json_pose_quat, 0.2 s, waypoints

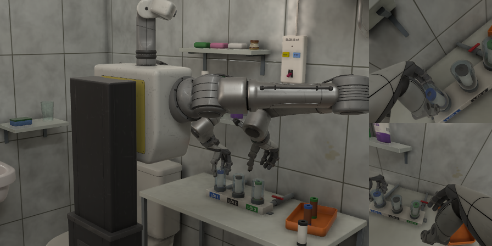R 452 -147 997, 7 37 -92, 99 -11 3, 57, tips 13 14 134, 25 87 135, 6 87 135, -11 88 131. L 555 112 889, -1 1 -100, -100 6 1, 43, tips 14 -20 134, 25 -80 135, 6 -80 135, -11 -75 132. Base. Camera -857 -1099 1458, 69 70 -19, 71 -70 1
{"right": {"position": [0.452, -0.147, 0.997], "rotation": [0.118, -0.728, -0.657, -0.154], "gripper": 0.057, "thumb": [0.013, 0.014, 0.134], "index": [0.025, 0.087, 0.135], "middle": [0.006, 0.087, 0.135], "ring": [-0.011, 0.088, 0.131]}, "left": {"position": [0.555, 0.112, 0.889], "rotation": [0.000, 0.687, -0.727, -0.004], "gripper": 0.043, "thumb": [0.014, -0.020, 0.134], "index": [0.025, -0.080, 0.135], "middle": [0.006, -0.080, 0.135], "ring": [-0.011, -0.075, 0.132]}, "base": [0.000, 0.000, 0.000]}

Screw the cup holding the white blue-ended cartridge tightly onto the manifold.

{"right": {"position": [0.452, -0.146, 0.997], "gripper": 0.058, "thumb": [0.013, 0.015, 0.134]}, "left": {"position": [0.555, 0.114, 0.888], "rotation": [0.004, 0.487, -0.874, -0.002], "gripper": 0.029, "thumb": [0.015, -0.041, 0.130], "index": [0.024, -0.068, 0.133], "middle": [0.006, -0.073, 0.134], "ring": [-0.011, -0.074, 0.132]}}
